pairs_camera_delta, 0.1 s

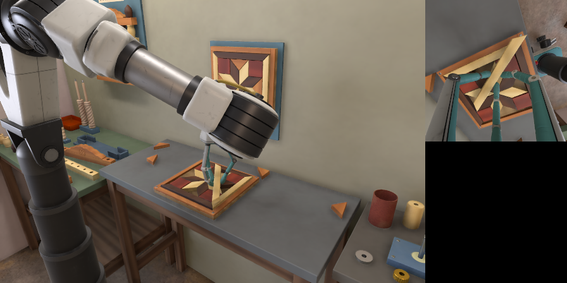R 9 128 968, 3 92 39, -100 1 6, 24, tips 0 -21 199, 15 10 199, -15 10 199. Base. Camera 563, -4 -92 -40

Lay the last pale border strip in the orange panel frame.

position x=-52 y=-21 z=+51 rotation rx=+0.6 ry=+11.1 rz=+4.6 grip=-15 thumb thumb_x=+0 thumb_y=+7 thumb_z=-2 index index_x=+0 index_y=-5 index_z=-1 middle middle_x=+1 middle_y=-5 middle_z=-1 | base forward=+0 left=+0 turn_left=+0.0
